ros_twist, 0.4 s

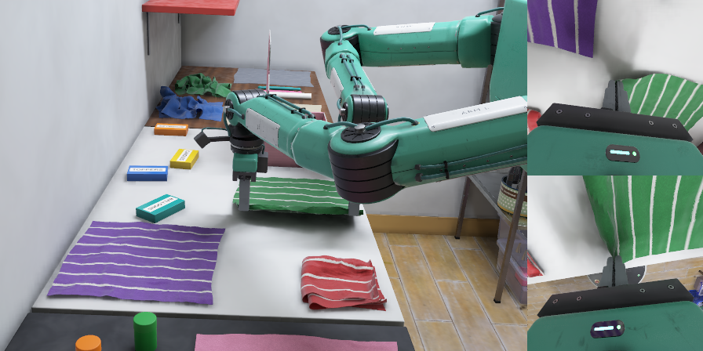R 416 -69 43, 1 0 -100, 0 -100 0, 2. L 645 -74 41, 0 0 -100, -1 -100 0, 2. Base. Camera 612 1064 570, 0 -93 -38, -100 -1 4

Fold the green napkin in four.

right_twist: {linear: {x: 0.000, y: 0.075, z: 0.073}, angular: {x: 0.01, y: 0.02, z: 0.00}}
right_gripper: {position: 0.000}
left_twist: {linear: {x: 0.000, y: 0.076, z: 0.073}, angular: {x: 0.00, y: 0.00, z: 0.00}}
left_gripper: {position: 0.000}
cmd_vel: {linear: {x: 0.000, y: 0.000}, angular: {z: 0.000}}
